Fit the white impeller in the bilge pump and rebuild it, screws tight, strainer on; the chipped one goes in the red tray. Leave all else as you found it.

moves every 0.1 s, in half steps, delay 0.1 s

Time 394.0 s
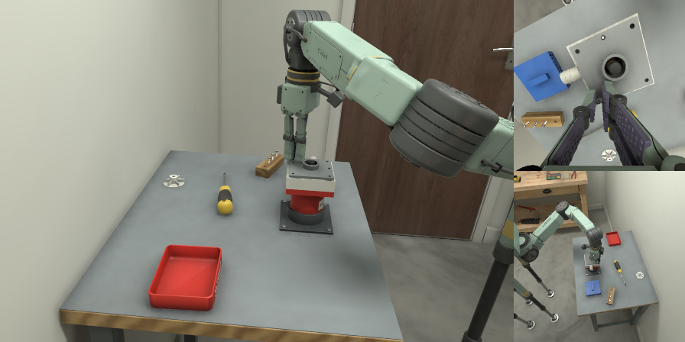C525 R526584453499600500453499412008e560541371

hold
R500500502500452500500
R500500506500402500500
R500498506500384500500
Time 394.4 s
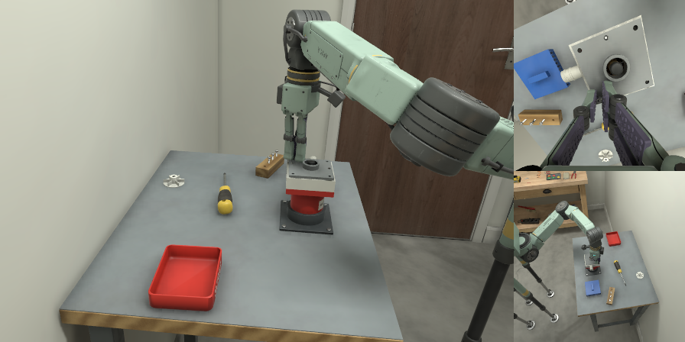C525 R526584453500600500475499403008e561537372

R498498506500380502500e508478504
R498498506500382502500
R496498506502380502500e498498506
R494498506502382502500e498498504
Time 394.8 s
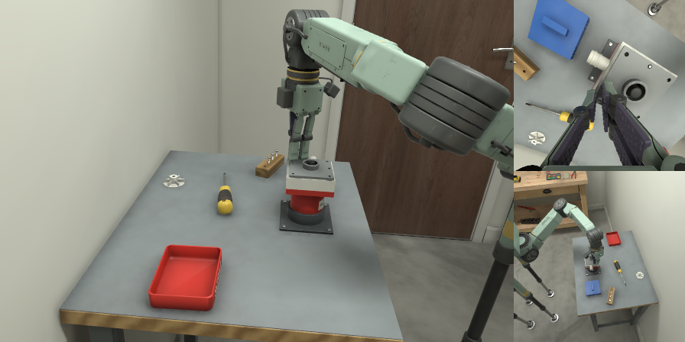C525 R526584455500600499560500420008e562534373

R494498504500382500500e494504506
R494496504500380500500e498494506
R492496502500382502500e496502504
R492496500500382502500e502494502
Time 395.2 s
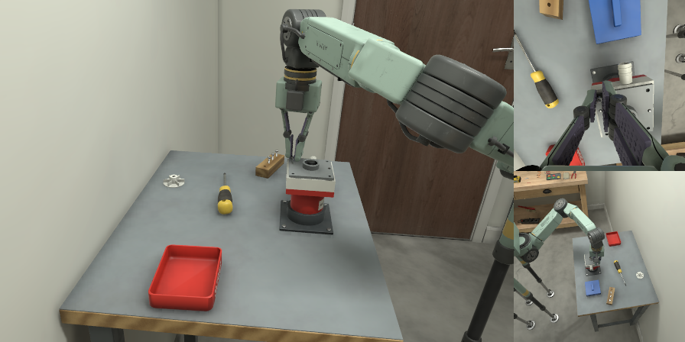C525 R525584455500600499599500484008e561533374

R492496500500380502500e498502502
R494496498500380502500e502496500
R494498496500384502500e500502498
R496500496500382502500e504496496
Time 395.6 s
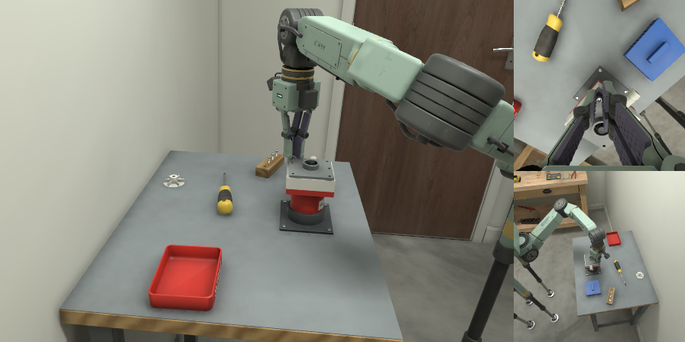C525 R524583455500600499568500573008e561533374

R496500494500380502500e500504496
R498500494500382502500e504498494
R500500494502382502500e502504494
R502500494500378502500e506496494
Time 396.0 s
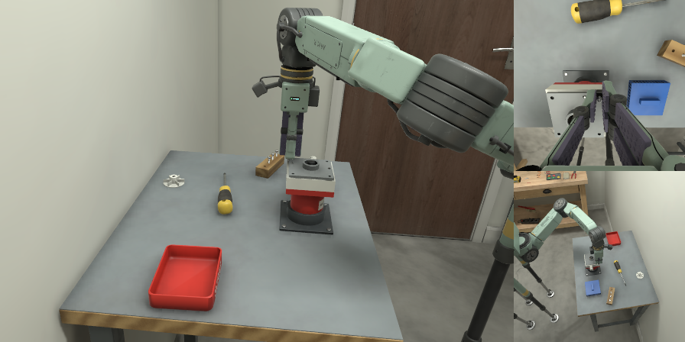C525 R523583454500600499487501599008e562533373

R502500494500380500500e502502496
R504500494500382500500e504498496
R504500496500388500500e500510492
R504500498500430500500
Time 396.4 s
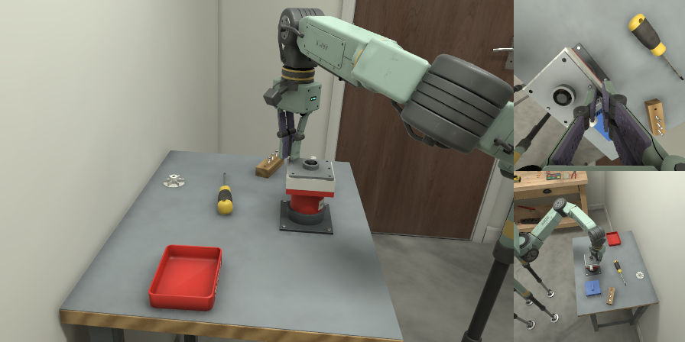C525 R524583453500600500421500562008e562533372

R502500500500472500500
hold
hold
R500478500
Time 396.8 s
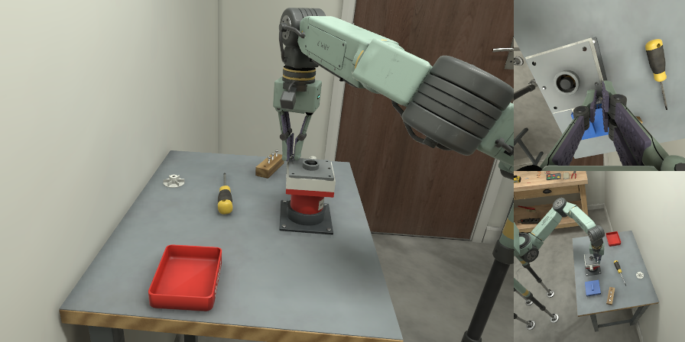C525 R524583452500600499406500534008e562534371

R500454502e502486508
R498434508500502500500e500480516
R494432520500504500500
R481460558500512500500
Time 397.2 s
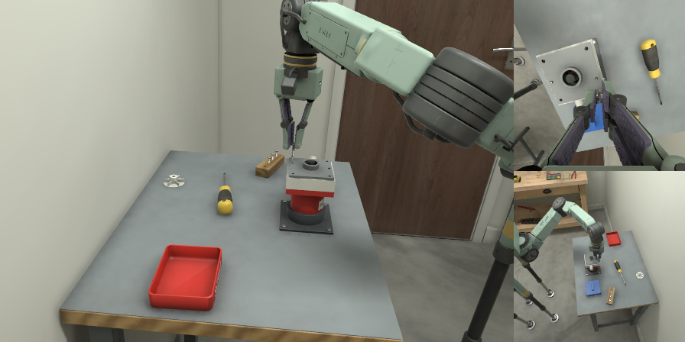C525 R524573453500600500406500535008e562529375

R471498596500518500500
R466534609500520500500
R466558608500522500500
R466572602500522502500
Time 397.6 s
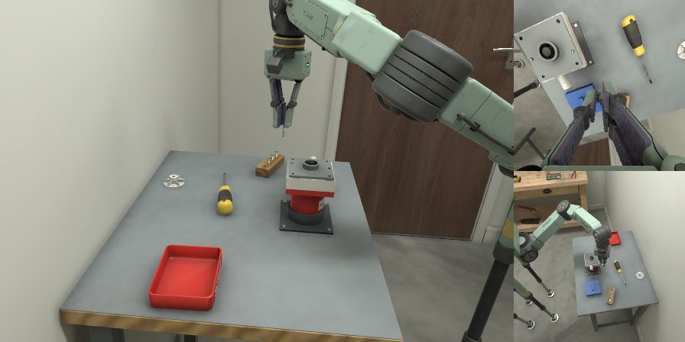C525 R518574472500600500411501546008e553531394

R469578598502522502500
R475580584502520502500
R479580566502516502500e475550556
R487568538
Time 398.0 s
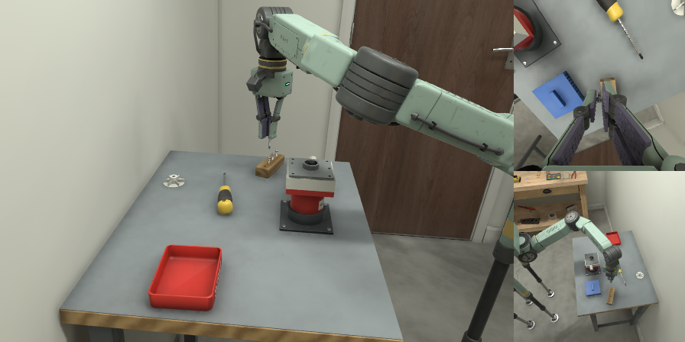C525 R512588490500600499419501558008e547538407

R496550512
R500526500
R500512498500500500500
hold
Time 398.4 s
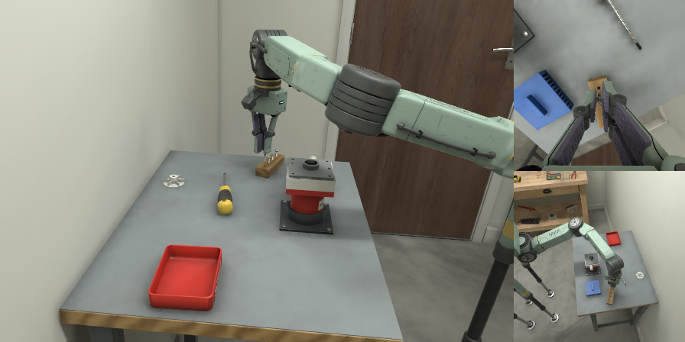C525 R511598494499600500421500561008e545544411

hold
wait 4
R500502500
R500504500
R500506500
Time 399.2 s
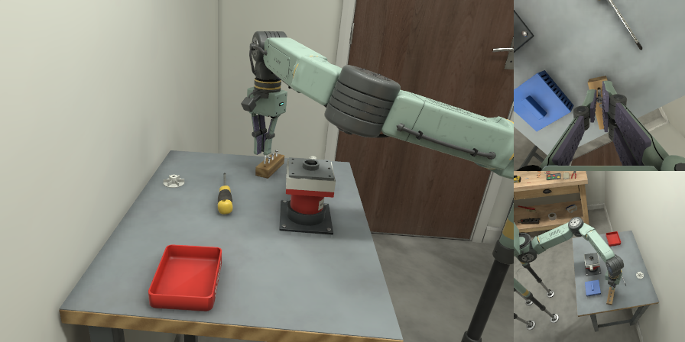C525 R511599494500600500421500561008e545544411

R500508500
R500510500
R500510500
R500510500
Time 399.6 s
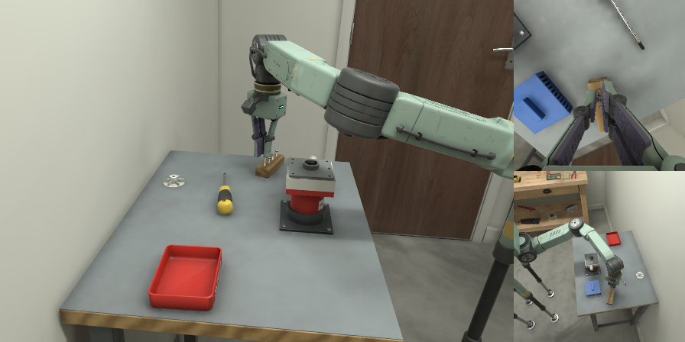C525 R511601494500600500421500561008e545545411

R500510500
R500510500
R500510500
R500510500
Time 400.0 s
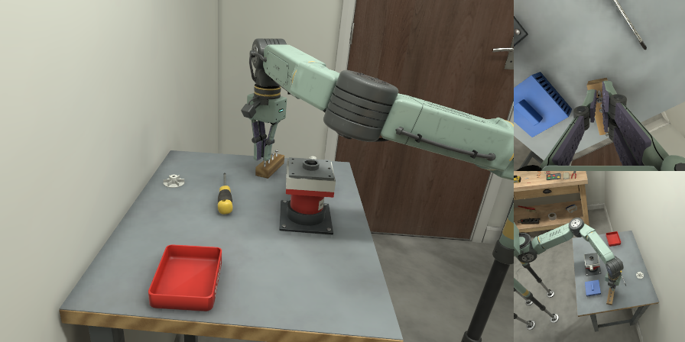C525 R511603494500600500421500561008e544546411

R500510498
R500510498
R500508500
hold
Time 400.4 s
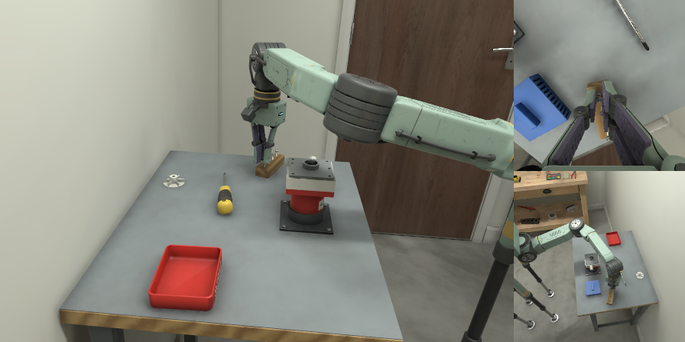C525 R511605494500600500421500561008e544547410

hold
R500500500
hold
R500500500500500500507
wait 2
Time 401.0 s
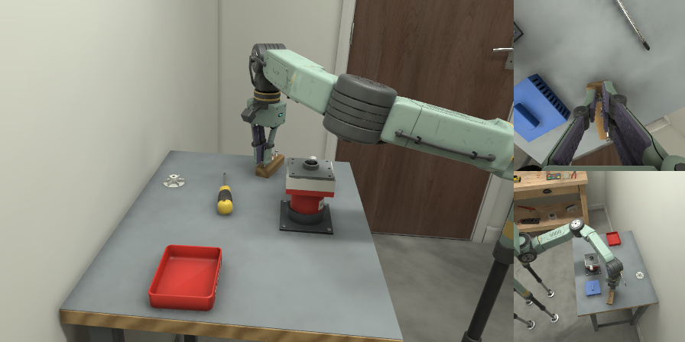C525 R511605494500600500421500561010e544547410

hold
R500490500
R500468498
R504442488500494500540
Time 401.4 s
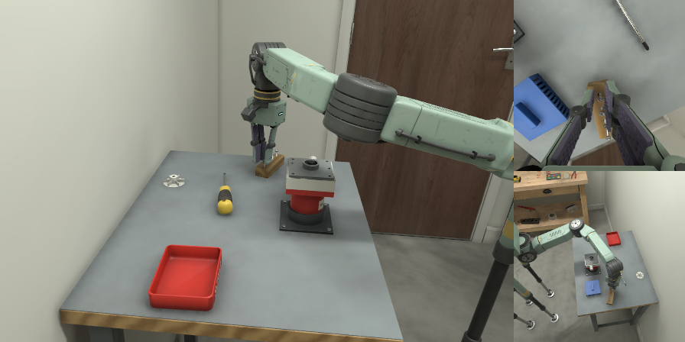C525 R511604494500600500421500561015e544547410

R512420472500486500540
R521408456500478500540
R527408438500472500540
R533424420500468498540
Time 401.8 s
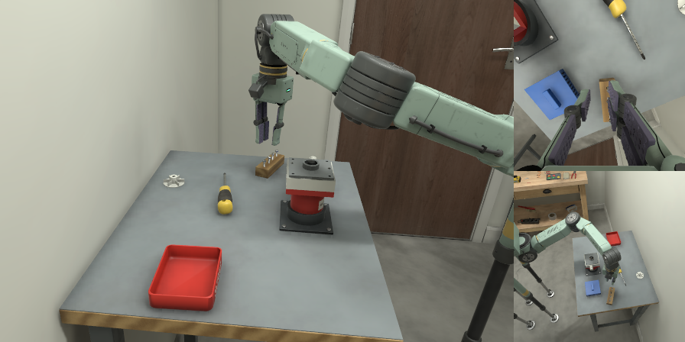C525 R515584485499600500413499549034e549535402

R541452403500466498540e537470407
R546478393500468498540e544484395
R550492385498468498540e554488391
R548498391498470498540e558492399
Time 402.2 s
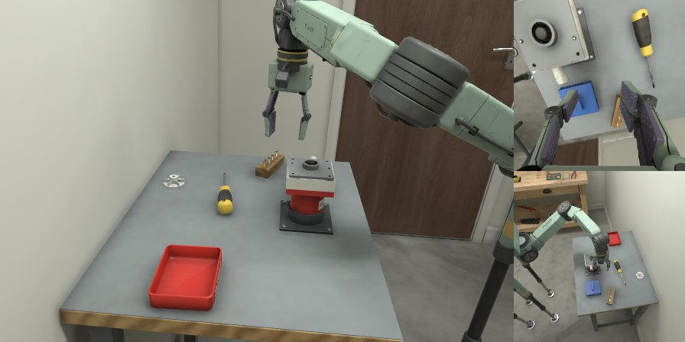C525 R523578466499600501404499529066e556531386

R544502401500472498540e557498409
R535504419500478498500
R525508440500484498500
R517508464498490498500
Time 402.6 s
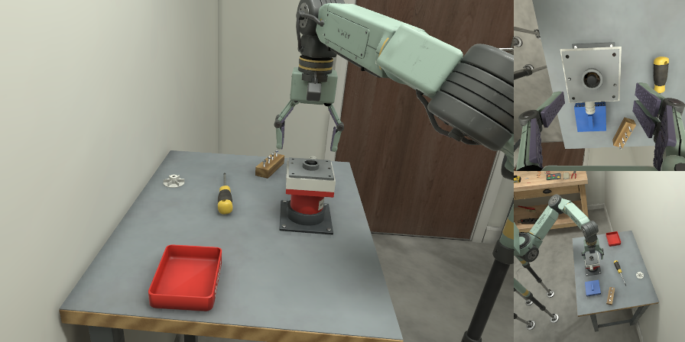C525 R531578447499600501401499511101e568530367

hold
hold
hold
hold
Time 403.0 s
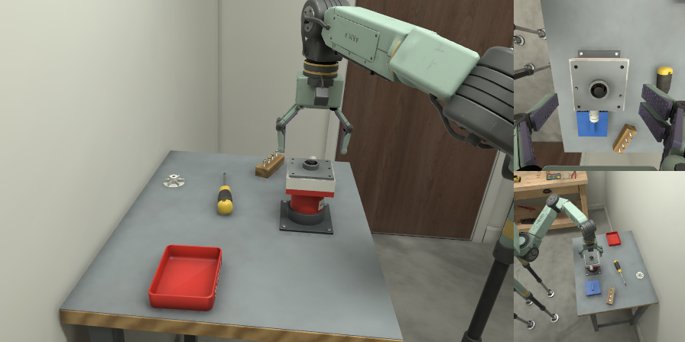C525 R533578444500600500400500508110e571530363

hold
hold
hold
R500518498
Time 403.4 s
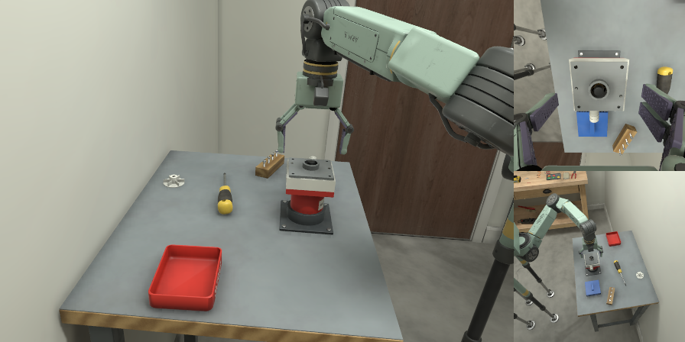C525 R533579444500600500400500508110e571530363

R500536498
R502548498
R502548500
R500542500
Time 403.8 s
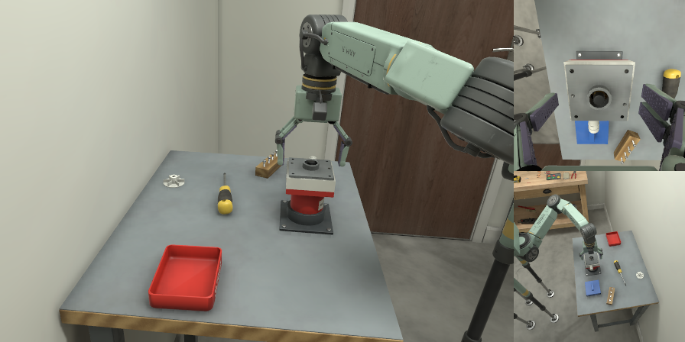C525 R533588444500600500400500508110e570533362

R500536500
R500520500
hold
hold
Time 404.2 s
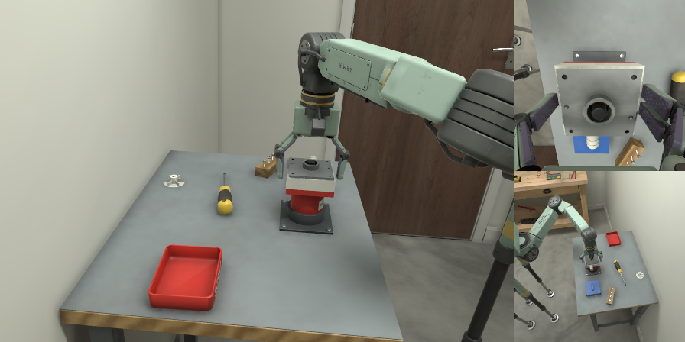C525 R533592444500600500400500508110e570535361

R500500500500498500476
hold
hold
hold
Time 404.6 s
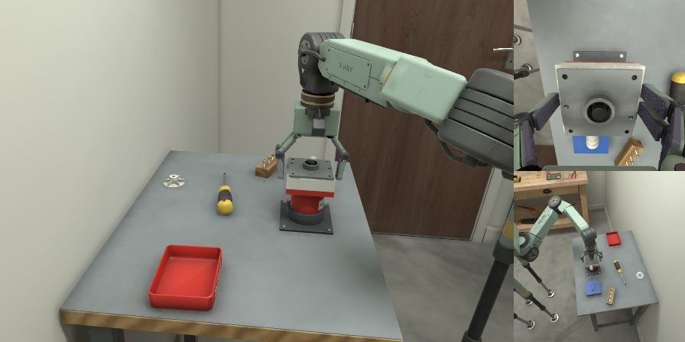C525 R533592444500600500400500507100e570535361

hold
hold
hold
hold
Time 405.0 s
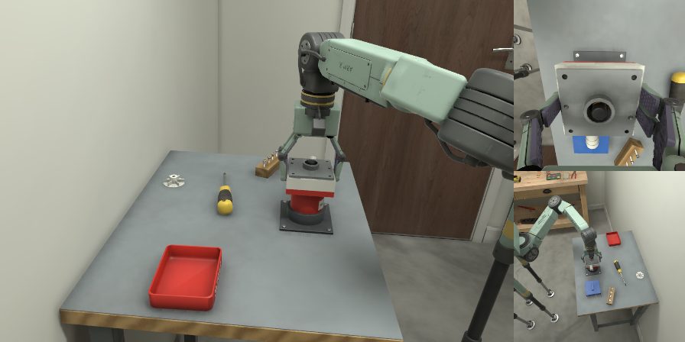C525 R533592444500600500400500507095e570535361

hold
hold
R500498500
R500492500
R500488500
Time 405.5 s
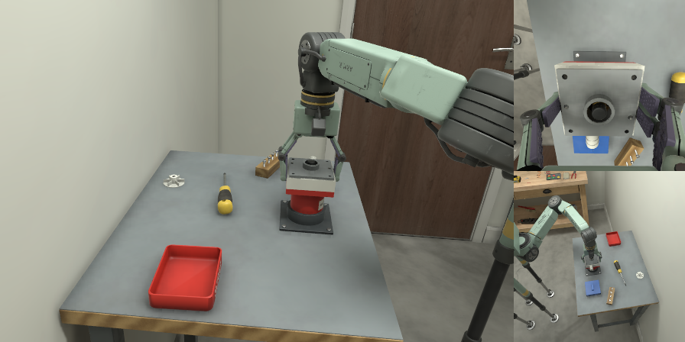C525 R533592444500600500400500507095e570535361

R500488500
R500488500
R500486500e498504500
R500490500e498506498
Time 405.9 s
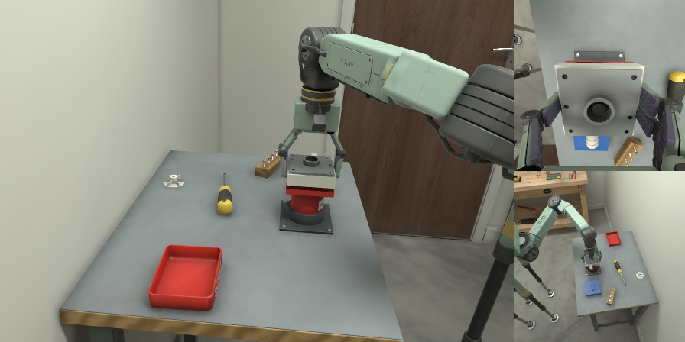C525 R533590444500600500400500507094e570534362

Re500502498
hold
R500498500
hold
R500490500
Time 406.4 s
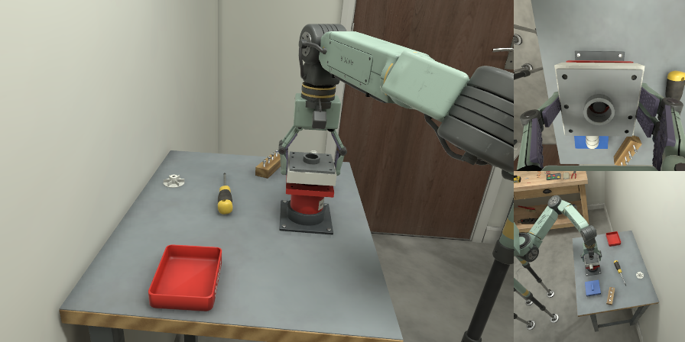C525 R533589444500600500400500507094e570534362

R500472500
R500458500
R500450498
R494454476
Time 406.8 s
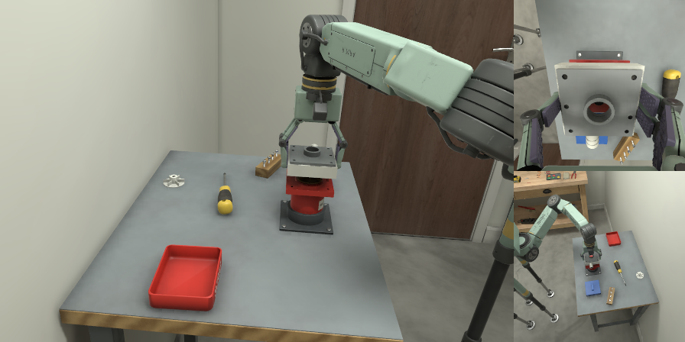C525 R533583444500600500400500507094e571531363

R489468442
R485484414
R480496396e547528443
R480510390
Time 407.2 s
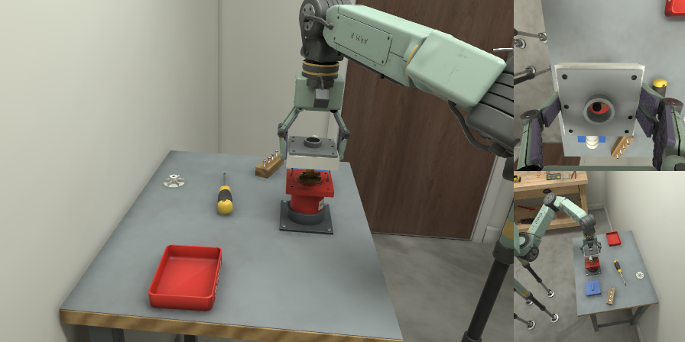C525 R530577430500600500400500507094e579533353

R480528394
R483552412
R487582434
R491600454
